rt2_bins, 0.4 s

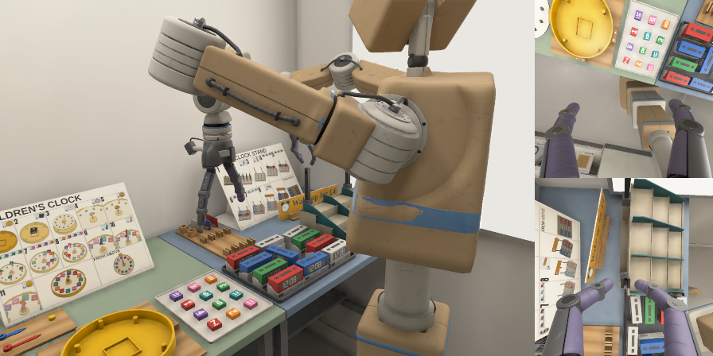R 452 -481 276, -11 -32 -94, -95 31 0, 30, tips 0 -23 146, 0 23 146. L 368 180 338, 0 0 -100, 0 -100 0, 126, tips 0 75 146, 0 -74 147. Base. Camera -103 826 636, 46 -84 -29, -88 -48 -3

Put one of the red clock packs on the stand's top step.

0 128 128 128 128 128 128 194 128 128 128 128 128 128 128 128 128 128 128 128 0 128 128 128 128 128 128 128 128 128
